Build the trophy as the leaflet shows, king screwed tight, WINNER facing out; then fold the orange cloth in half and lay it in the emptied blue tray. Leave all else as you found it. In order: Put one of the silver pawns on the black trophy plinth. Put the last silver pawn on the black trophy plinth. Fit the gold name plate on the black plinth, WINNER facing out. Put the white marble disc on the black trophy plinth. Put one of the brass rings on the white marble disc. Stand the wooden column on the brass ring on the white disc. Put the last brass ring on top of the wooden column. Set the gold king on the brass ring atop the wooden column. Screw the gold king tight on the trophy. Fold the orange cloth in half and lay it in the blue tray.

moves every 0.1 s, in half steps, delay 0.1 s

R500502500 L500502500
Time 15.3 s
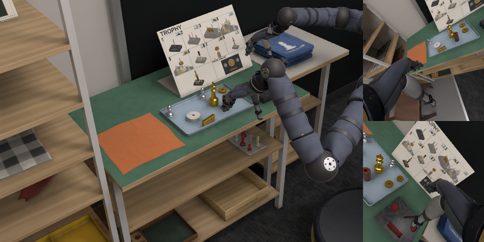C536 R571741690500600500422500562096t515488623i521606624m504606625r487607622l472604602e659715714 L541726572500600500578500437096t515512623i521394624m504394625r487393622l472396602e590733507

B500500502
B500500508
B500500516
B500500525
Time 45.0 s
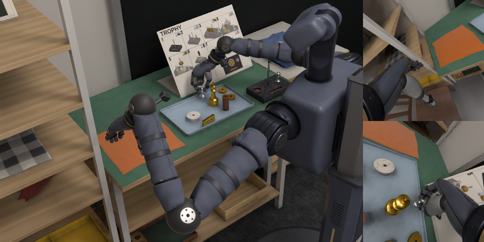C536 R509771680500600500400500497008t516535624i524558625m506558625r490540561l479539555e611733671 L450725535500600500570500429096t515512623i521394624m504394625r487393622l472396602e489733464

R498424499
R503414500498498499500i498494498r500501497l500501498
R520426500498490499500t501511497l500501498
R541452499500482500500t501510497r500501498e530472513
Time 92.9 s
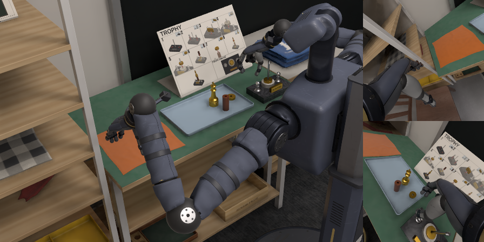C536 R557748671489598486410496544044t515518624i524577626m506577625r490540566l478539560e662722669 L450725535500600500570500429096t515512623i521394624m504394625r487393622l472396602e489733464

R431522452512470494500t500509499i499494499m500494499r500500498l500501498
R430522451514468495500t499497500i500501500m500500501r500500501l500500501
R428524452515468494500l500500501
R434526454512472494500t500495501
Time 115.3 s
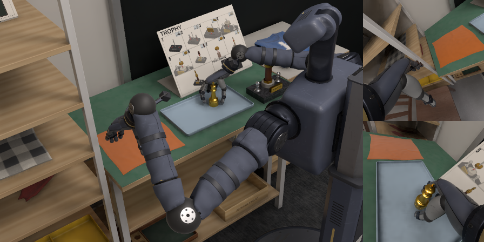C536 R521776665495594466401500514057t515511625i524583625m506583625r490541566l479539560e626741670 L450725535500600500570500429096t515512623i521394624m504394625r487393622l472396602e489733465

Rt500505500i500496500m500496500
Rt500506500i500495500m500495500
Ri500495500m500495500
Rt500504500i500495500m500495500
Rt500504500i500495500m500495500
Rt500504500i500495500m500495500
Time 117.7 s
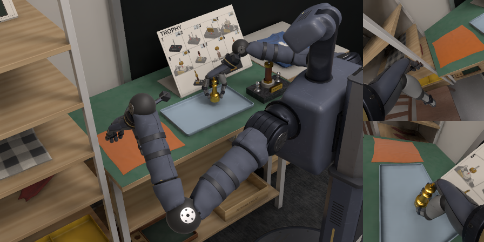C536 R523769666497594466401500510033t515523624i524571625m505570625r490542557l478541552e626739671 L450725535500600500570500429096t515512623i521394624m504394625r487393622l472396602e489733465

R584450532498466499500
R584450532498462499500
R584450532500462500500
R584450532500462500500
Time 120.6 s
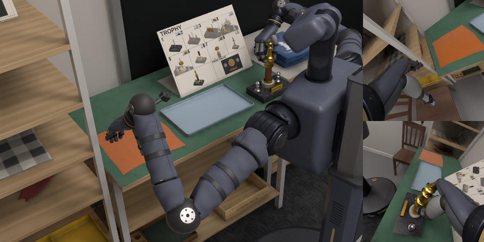C536 R580743687510594468406499466032t514522624i524570625m505570625r490543556l478541551e656720672 L450726535500600500570500429096t515512623i521394624m504394625r487393622l472396602e489733465

R506510499500602500500
R506508499500600500500
R505508496500592500500
R504508495502586501500
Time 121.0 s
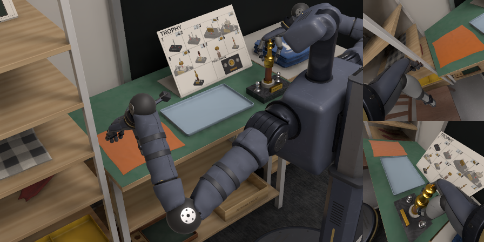C536 R581743687487594470407499538033t514523624i524570625m507570625r490543556l478541551e678712661 L450725535500600500570500429096t515512623i521394624m504394625r487393622l472396602e490733464

R504510495502582501500
R504510495500580500500
R502510494498580499500t506535487
R502510494500586500500
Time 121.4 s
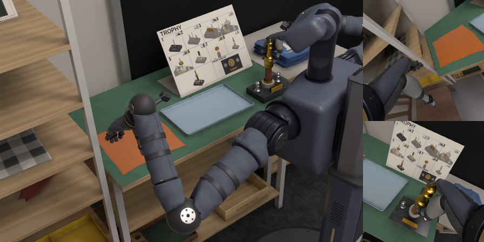C536 R581743687472594483445499583033t513523624i524570625m507570625r490543556l478541551e686705654 L450725535500600500570500429096t515512623i521394624m504394625r487393622l472396602e489733464

R501510493500594500500
R499510492500598500500e415560561
R498510493500596500500e389562566
R498508493501574498500e400548551
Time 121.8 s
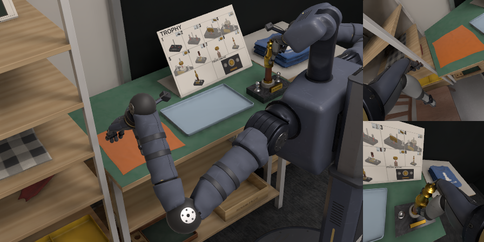C536 R581743687467594505510498599033t515523624i524570625m507570625r490543556l478541551e677713662 L450725535500600500570500429096t515512623i521394624m504394625r487393622l472396602e489733465

R498508496501548498500e426530531
R498510496498534499500e451508520
R498508496498530499500e465476519
R495510496500530497500e470444520
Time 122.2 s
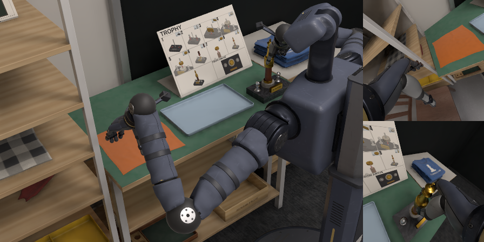C536 R581743686471594516544498590033t515523624i524570625m507570625r490543556l478541551e661719670 L450725535500600500570500429096t515512623i521394624m504394625r487393622l472396602e489733465

R495510496498530499500e471428515 Le500500500
R498508496498526499500e475434509 Le499500502
R498508499500516500500e486462505
Re492488501
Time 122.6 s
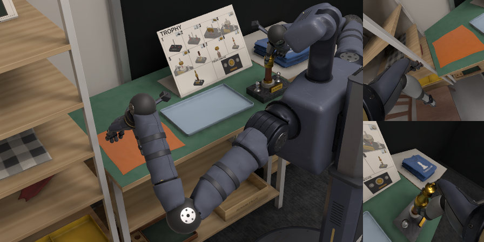C536 R581743686475594522561498579033t515523624i524570625m507570625r490543556l478541551e655706673 L450725535500600500570500429096t515512623i521394624m504394625r487393622l472396602e489733465

hold
R498508499498500499500
hold
hold
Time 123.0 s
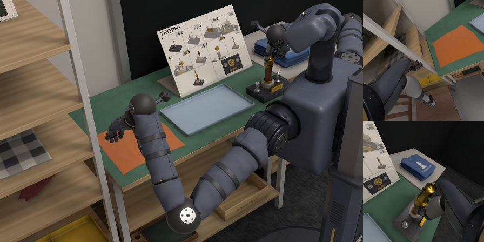C536 R581743686475594522562498578033t515523624i524570625m507570625r490543556l478541551e654705674 L450725535500600500570500429096t515512623i521394624m504394625r487393622l472396602e489733465

R498510499t504525493i498486497m499487496
Rt501507499i499496499m500496499
Rt500499500i500501500m500501500
Rt499498500i500502500m500502500
Rt499497500i500503500m500503500
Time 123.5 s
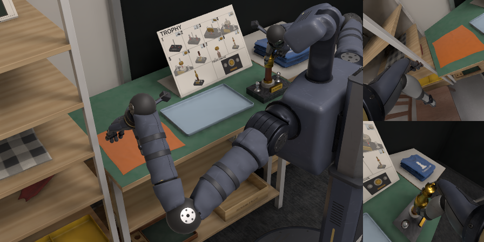C536 R581743686475594522562498578035t515521624i524572625m506571625r490543556l478541551e654705674 L450725535500600500570500429096t515512623i521394624m504394625r487393622l472396602e489733465

Rt500496500i500504500m500504500
Rt500490500i500510500m500510500r500498503l501498502
Rt500493500i499507500m500508500r500498506l500498505
Rm500505500r500499504l500499504
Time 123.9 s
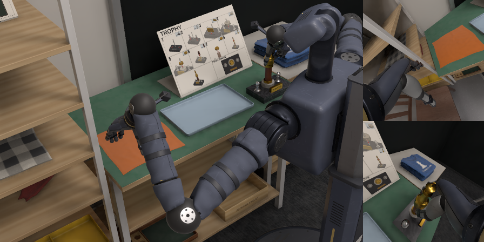C536 R581743686475594522562498578046t515516624i524577625m506577626r490542557l478541551e654705674 L450725535500600500570500429096t515512623i521394624m504394625r487393622l472396602e489733465

Rr500500503l500500503
R500506500500490500500r500500502l500501503
R500506503500454500500
R504506505500420500500r500500502l500500502
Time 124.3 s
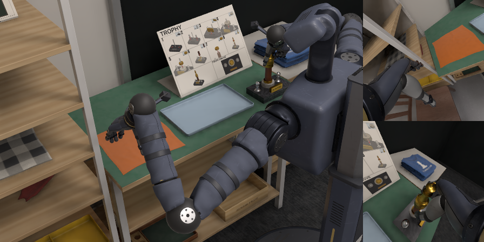C536 R581743686475594521560498580055t515512624i523581625m506582626r490541562l478540556e655705673 L450725535500600500570500429096t515512623i521394624m504394625r487393622l472396602e489733465

R505504504500404500500r500500502
R502504504500400500500r500500502l501500501
R498504506499402502500r500500502l501500501
R498504506499406502500
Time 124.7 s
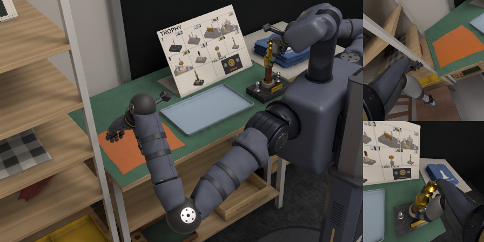C536 R581744686468595501499499600055t515512624i523581625m506582626r490541564l478540558e677707662 L450725535500600500570500429096t515512623i521394624m504394625r487393622l472396602e489733465

R498504506500412503500l500499501
R498502506500418503500
R496504505500420503500
R494506505500420503500r500500501
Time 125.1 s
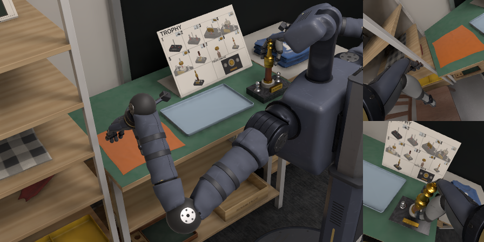C536 R581743687474595480438500579055t515512624i523581625m506582626r490541565l478539559e686707655 L450725535500600500570500429096t515512623i521394624m504394625r487393622l472396602e489733465

R494506505499420502500
R493506502500414500500
R492506501500406500500e431494550 Le500498500
R491504498499400502500
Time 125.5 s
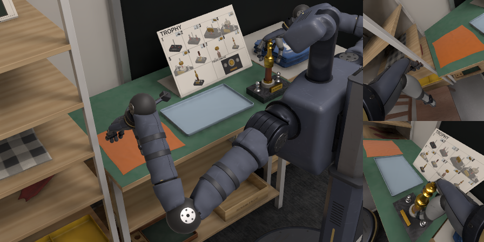C536 R581743687490594468404500529055t515512624i523581625m506582626r490541566l478539560e679708661 L450725535500600500570500429096t515512623i521394624m504394625r487393622l472396602e489733465

R491502498499400502500
R492508497500400500500
R492508497500404500500e392496538
R495506496500436500500e426494524
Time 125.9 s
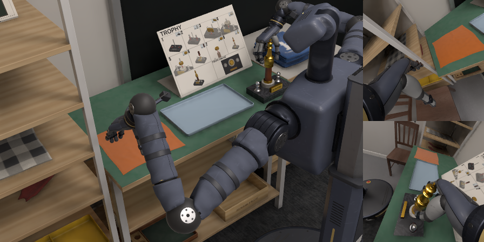C536 R580743687513594469410498457055t515512624i523581625m506582626r490541566l478539560e659707672 L450725535500600500570500429096t515512623i521394624m504394625r487393622l472396602e489733465

hold
R501506498501496498500
hold
Rt500504500i500497500m500496500
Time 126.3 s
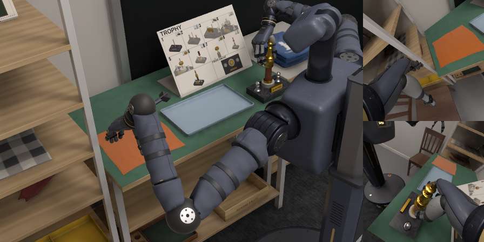C536 R580743687521594474425498434055t515512624i523581625m506582626r490541566l478539560e650706675 L450725535500600500570500429096t515512623i521394624m504394625r487393622l472396602e489733465

Rt500505500i500495500m500495500
Rt500505500m500495500
Rt500504500i500495500m500494500
R500506500t500504500i500495500m500495500
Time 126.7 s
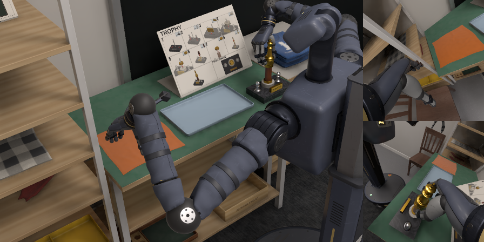C536 R580743687521594474425498433046t515516624i523577625m506577626r490541566l478539560e650706675 L450725535500600500570500429096t515512623i521394624m504394625r487393622l472396602e489733465

Rt500504500i500495500m500494500
Rt500504500i500495500m500494500
Rt500504500i500495500m500494500
Ri500498500m500497499
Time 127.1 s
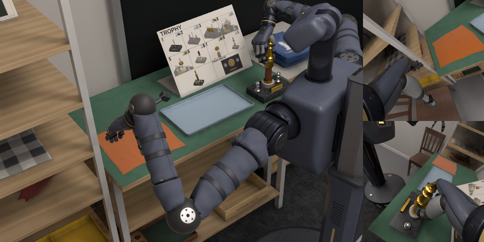C536 R580743687521594474425498434037t515519625i524571626m506571626r490541566l478539560e650706675 L450725535500600500570500429096t515512623i521394624m504394625r487393622l472396602e489733465

Rt501518496i499493498m499491496r500500498l501500498
Rt503531491i499487496m499486494r500500497
Rt504535488i498484495m499483493l501501497
Rr500500497
Rt503535488i498482495m500481493r500500497l501500497
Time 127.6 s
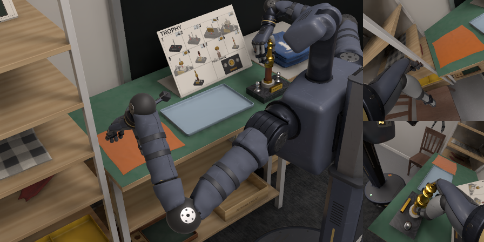C536 R580743687521594474425498433033t515522624i524570625m506570625r490541563l479539557e650706675 L450725535500600500570500429096t515512623i521394624m504394625r487393622l472396602e489733465

Rl500500498
R498506499500504500500t503532489i498484496m500482494r500500497l500500498
R502506501501538498500t502525493i498488497m499486495l500500498
R503506502501576498500r500501497l500501498
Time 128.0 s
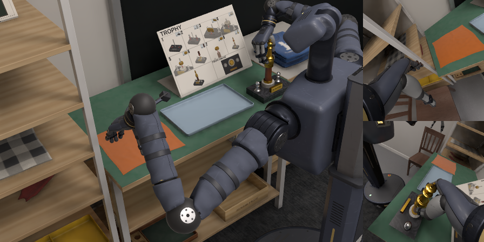C536 R580743687520594473423499437033t515522624i524569625m507570625r490540560l479540554e650706675 L450725535500600500570500429096t515512623i521394624m504394625r487393622l472396602e489733465

R506506502500596500500t502529491i498486497m499485495l500501498
R507506501502600501500t503532489i498485496m500483494r500501498l500501498
R507506501502600501500t503535487i498483495m500482493r500501498
R506506499500600500500l500501499
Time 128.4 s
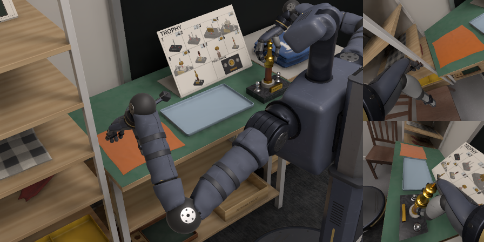C536 R580743687499594467400499501033t515522624i524570625m506570626r490541557l478541552e670707667 L450725535500600500570500429096t515512623i521394624m504394625r487393622l472396602e489733465

R507506498500594500500r499501499
R505506496502586501500t504535488m499481493r499501499
R505506496500580500500
R504506495500580500500
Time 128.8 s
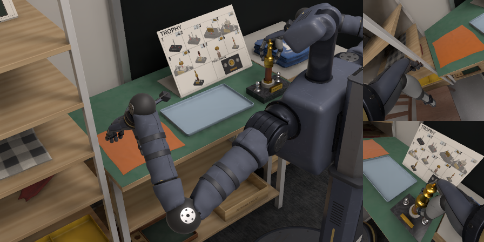C536 R581743687478594475422498563033t514523624i525570625m507571626r490543556l478542551e684707656 L450725535500600500570500429096t515512623i521394624m504394625r487393622l472396602e489733465

R504508495501580498500
R502508494501584498500
R502508494500590500500
R501508493500594500500e431494553 Le500500500
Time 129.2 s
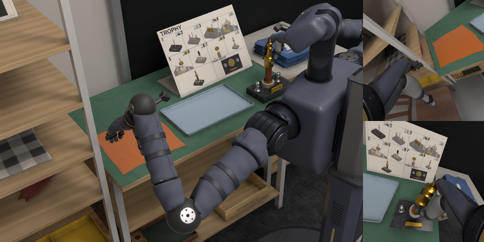C536 R581743687468594492472498596033t515523624i525570625m506571626r490543556l478542551e685707656 L450725535500600500570500429096t515512623i521394624m504394625r487393622l472396602e489733465

R501508493498598499500e404488565
R499506492500600497500e381486569
R498506493500600497500
R498506493500572497500
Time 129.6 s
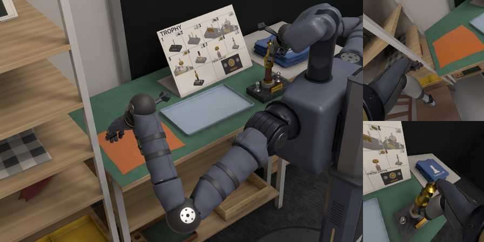C536 R581743687470594516542498591033t515523624i525570625m507570626r490543556l478542551e667705668 L450726535500600500570500429096t515512623i521394624m504394625r487393622l472396602e489733465

R499506494500532497500
hold
hold
Rt504531489i497484495m499482493
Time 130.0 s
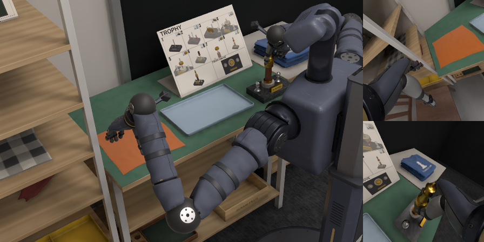C536 R581743687475594523562498578033t515522624i525570625m506570626r490543556l478542551e654705673 L450725535500600500570500429096t515512623i521394624m504394625r487393622l472396602e489733465

Rt501515497i498493499m500492498
Rt500499500i500501500m500501500
Rt500498500i500502500m500502500
Rt500497500i500502500m500503500
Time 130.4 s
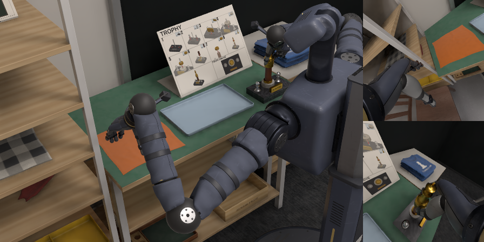C536 R581743686475594523562498578036t516521625i525572626m506572626r490543556l478542551e654705673 L450725535500600500570500429096t515512623i521394624m504394625r487393622l472396602e489733465

Rt499497500i500503500m500503500
Rt499492500i500509500m500509500r500498502l500499501
Rt499492500i499511500r500498506l500499503
Rt500495500i499506500r500500505l500499503
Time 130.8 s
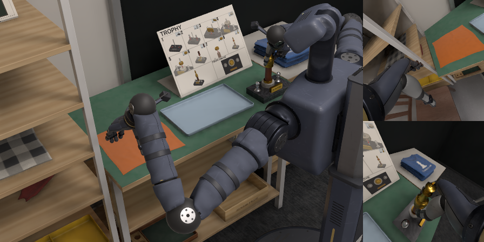C536 R581743686475594522562498578048t515515625i525578626m506578626r490541557l478541552e654705673 L450725535500600500570500429096t515512623i521394624m504394625r487393622l472396602e489733465

Rm500501499r500500503l501498506
Ri500498500r500500502l501499503
R500506503500470500500r500500502l500500503
R501506506500430500500r500500502l500500502
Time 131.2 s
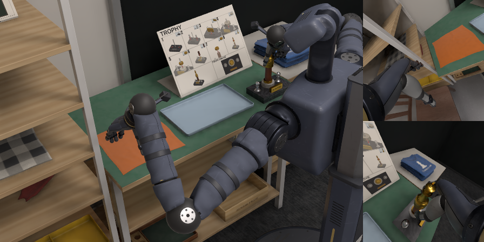C536 R581743686475594521560498580054t515512625i524582626m506581625r490541562l478539557e654705673 L450725535500600500570500429096t515512623i521394624m504394625r487393622l472396602e489733465

R504506505500408500500r500500502
R504504505500400500500r500500502
R499504504500402500500r500500502l501500501
R496504505499406502500
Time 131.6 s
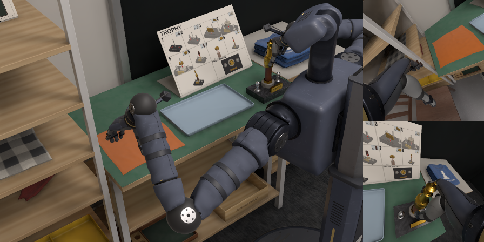C536 R581744687468595500497499600054t515512625i524581626m506581625r490541564l478539559e675707663 L450725535500600500570500429096t515512623i521394624m504394625r487393622l472396602e489733465

R496504505500410503500r500499501
R498504506500414503500
R498504506500418503500
R495504506500420503500
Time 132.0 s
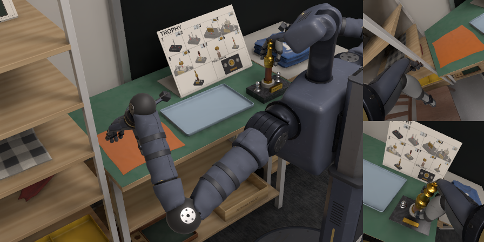C536 R581744687475595480437500578054t515512625i524581626m506581625r490540566l479539559e686707655 L450725535500600500570500429096t515512623i521394624m504394625r487393622l472396602e489733465

R494504505499420502500
R493504502499416502500
R492506501499408502500e439492546 Le501500498
R492506501500402500500
